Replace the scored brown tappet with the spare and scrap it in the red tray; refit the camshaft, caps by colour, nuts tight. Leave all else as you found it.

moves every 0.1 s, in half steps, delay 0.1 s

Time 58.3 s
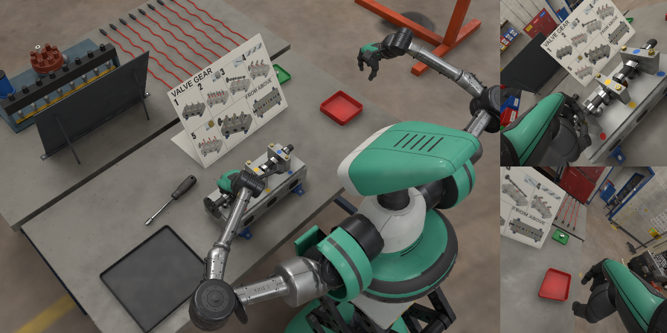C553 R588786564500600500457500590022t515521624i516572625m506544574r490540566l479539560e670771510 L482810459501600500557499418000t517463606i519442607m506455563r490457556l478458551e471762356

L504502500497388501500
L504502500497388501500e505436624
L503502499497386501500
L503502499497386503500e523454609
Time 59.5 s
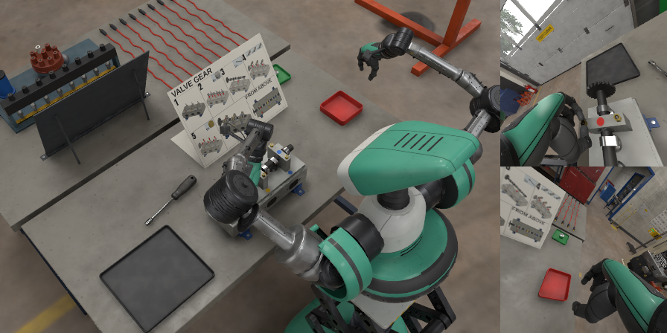C553 R588786564500600500457500590022t515521624i516572625m506544574r490540566l479539560e670772510 L484811459500600500541500591003t517466606i519440607m506455562r490457556l478458551e483732406

L496498499500586500500t501502500e497486463
L497498497501608498500m500501504r500502504l500501503
L499498497501614498500t500501500i499499501m500502507r500501503e472512426
L498500499502614501500m500502507r500502507l501502506e456540411
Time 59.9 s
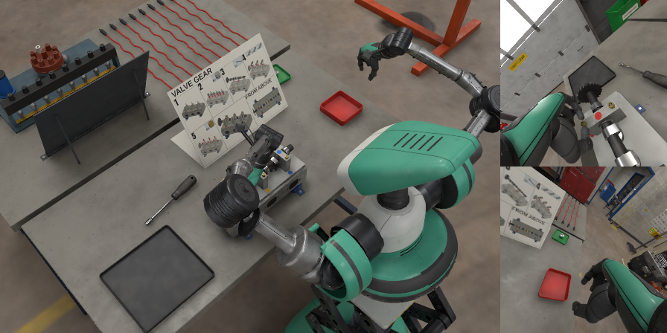C553 R588786564500600500457500590022t515521624i516572625m506544574r490540566l479539560e670771510 L483811459501600500586499551006t518468606i519438607m506456565r490458558l478459553e480732395

L497500501502614501500m500500506l500501503e449566398
L497500501503612499500m500500505r500500504l500500503e453588386
L497498501503612499500m500500502r500500502l500500502
L498500499502612501500m500500502r500500502
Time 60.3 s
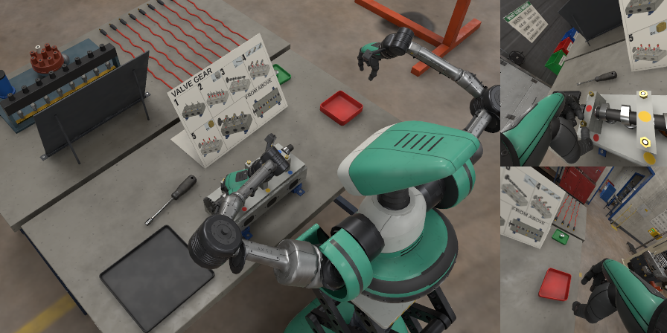C553 R588786564500600500457500590022t515521624i516572625m506544574r490540566l479539560e670771510 L483811459501600499595499470007t518469606i518437608m506457573r490459564l478460557e471748372

L500498500502612501500
L499500502503608499500l501500501
L499500504503602497500r500500501
L499500504503598497500
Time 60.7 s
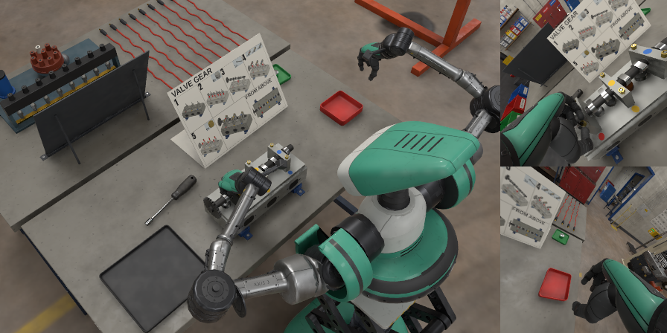C553 R588786564500600500457500590022t515521624i516572625m506544574r490540566l479539560e670771510 L483810459500600499552499415007t518469606i518437608m506457574r490459565l478460559e471761356

L499498504503598499500l500501501
L499498502503598499500
L499500502501598496500
L499500502501598496500
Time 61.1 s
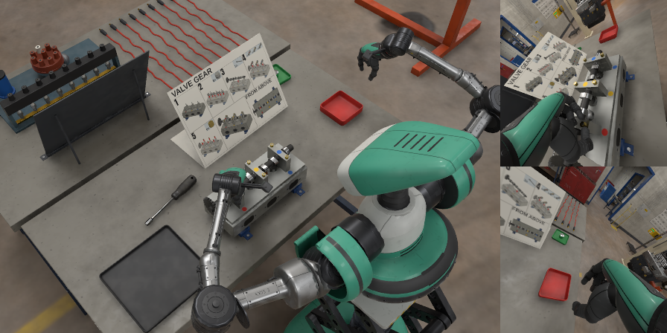C553 R588786564500600500457500590022t515521624i516572625m506544574r490540566l479539560e670771510 L482811459499600499473499404007t518469606i518437608m506457574r490459566l479461560e471765355

L501500503501604496500
L503500503501610498500t500497500i500503500
L503500503501612498500t500495500i501505500
L504500501499612497500i501505500
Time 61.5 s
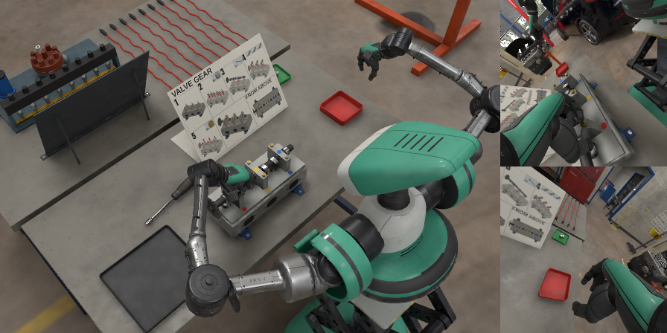C553 R588786564500600500457500591022t515521624i516572625m506544574r490540566l479539560e670771510 L483811460499600500413499451005t518467606i518438608m506457574r490459566l478461560e466763371

L504500500499612497500t500502500i501505500e493488604
L504498500498606499500i500505500
L504498500498568499500i500503500
Lt500498499i500502498r500500499l500500499
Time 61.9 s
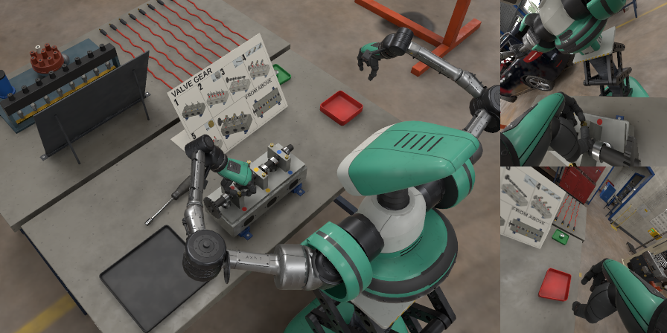C553 R588786564500600500457500591022t515521624i516572625m506544574r490540566l479539560e670771510 L484811460500600501403500526003t518468606i519444609m506457574r490459566l478461560e466761388

Lt500494497i501504496m500500497r500500497l501500498
Lt500492496i501506495l501500497
Lt501494497i501506497m500500497r500500497
Lt501493498i501507497m500500497r500500497l501499497
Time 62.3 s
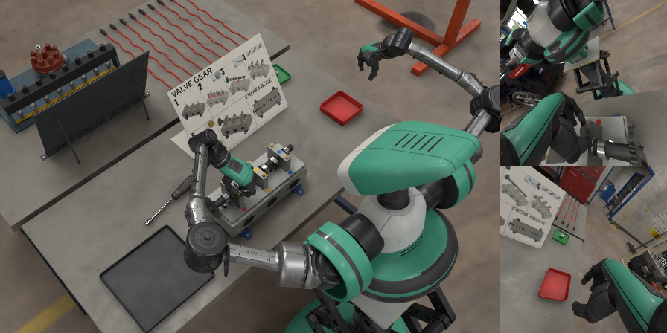C553 R588786564500600500457500590022t515521624i516572625m506544574r490540566l479539560e670771510 L484811460501600500405501530000t517466605i519445607m506457571r490460564l479461557e466761389

L500500500500476500500m500500497r500500497e498496482
L498500499499432502500t501493497m500500497r500500497l500499498
L496500499499398502500m500500497r500500497l500500498
L496500499500388500500e509510397
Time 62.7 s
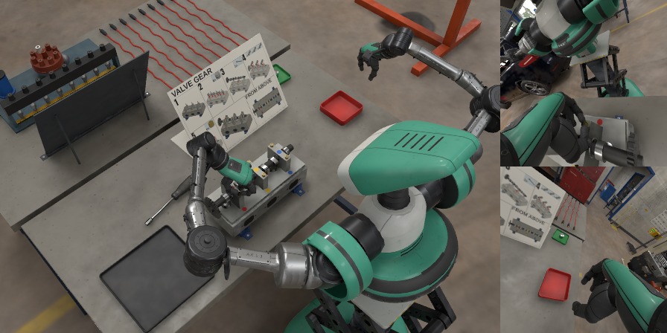C553 R588786565500600500457500590022t515521624i516572625m506544574r490540566l479539560e670771510 L483811460500600499400500498000t518466606i519445608m507457568r490460560l479460554e465762379

L497500497500386500500m500500497r500499497l500499498
L497500497500386500500
L497500497502390501500
L500500496502394501500i502508496m500499498r500499499l500499499
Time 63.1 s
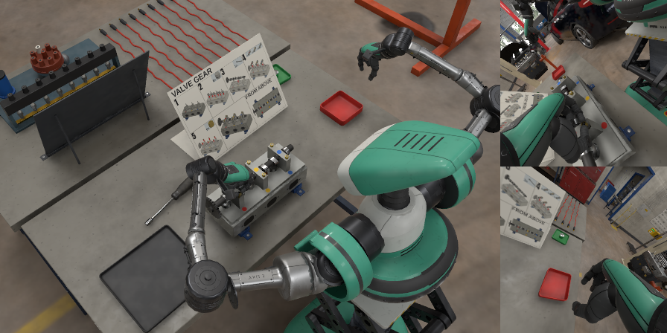C553 R588786564500600500457500590022t515521624i516572625m506544574r490540566l479539560e670771510 L482811460500600499435499424000t518465606i519444608m507456564r490459557l479459552e469765359

L500500496500396500500
L501500496500400500500e516504470
L504500495500400500500i501508495m500499500r499499499
L504500495499400502500
